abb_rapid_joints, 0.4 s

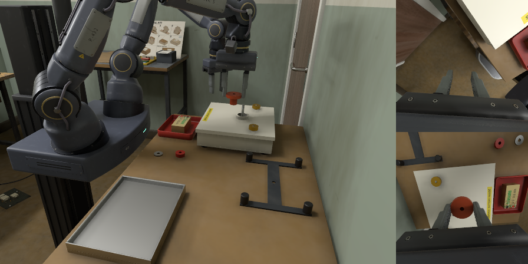R joints -32 43 -2 72 -16 77 126, 502 5 1011, 0 -1 -100, -100 1 0, 45. L joints 10 16 11 109 -27 58 -30, 411 258 943, 0 0 -100, -71 -70 0, 38. Torso joints 480. Base. Camera 572 -795 1254, -20 88 -43, 97 22 1
T_ROB_R: MoveAbsJ [-32.4,42.7,-2.5,71.6,-16.1,76.9,126.3], vmax, fine, tool0;
T_ROB_R: g_MoveTo 45.2;
T_ROB_L: MoveAbsJ [10.3,16.1,10.9,109.0,-27.4,58.2,-30.2], vmax, fine, tool0;
T_ROB_L: g_MoveTo 37.7;
Set_torso [480.4];
Set_base [0.0,0.0,0.0];

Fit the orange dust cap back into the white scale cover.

T_ROB_R: MoveAbsJ [-34.3,51.4,-2.3,58.1,-15.3,81.8,126.9], vmax, fine, tool0;
T_ROB_R: g_MoveTo 35.3;
T_ROB_L: MoveAbsJ [10.3,16.1,10.9,109.0,-27.3,58.2,-30.3], vmax, fine, tool0;
Set_base [0.1,0.1,0.0];
